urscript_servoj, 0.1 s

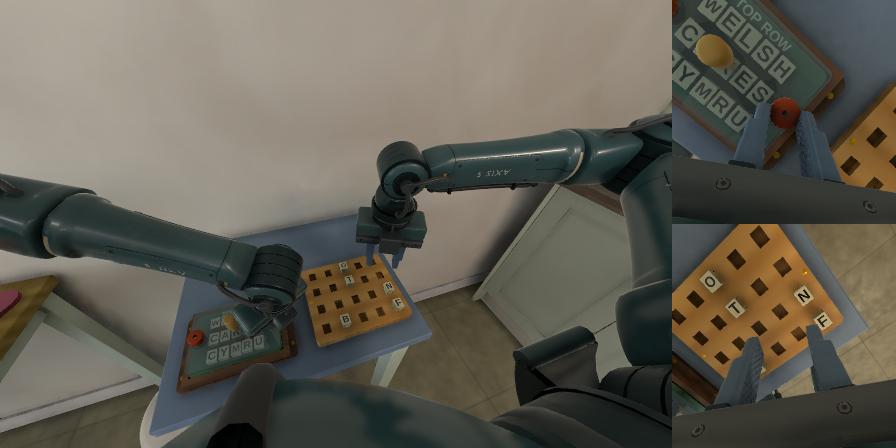R joints 104 54 -103 128 -88 85 -82, 366 -201 142, 7 -4 -100, -43 -90 1, 40. L joints 102 10 -114 120 -104 81 -39, 356 36 70, 30 18 -94, 50 -86 0, 25. Torso joints 378. Base. Camera 110 -25 494, 72 -22 -65, -29 -96 0
servoj([1.8233, 0.9475, -1.7944, 2.2282, -1.5434, 1.4905, -1.4316]) # right
rq_move(162) # right
servoj([1.7823, 0.1777, -1.9860, 2.0860, -1.8094, 1.4173, -0.6804]) # left
rq_move(197) # left
set_torso([0.378])
set_base([0.000, 0.000, 0.0000])

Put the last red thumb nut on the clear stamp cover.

servoj([1.8224, 0.9465, -1.7947, 2.2257, -1.5434, 1.4901, -1.4332]) # right
servoj([1.7789, 0.1978, -2.0134, 2.1161, -1.8709, 1.3729, -0.7792]) # left
rq_move(255) # left
set_base([0.000, 0.000, 0.0001])
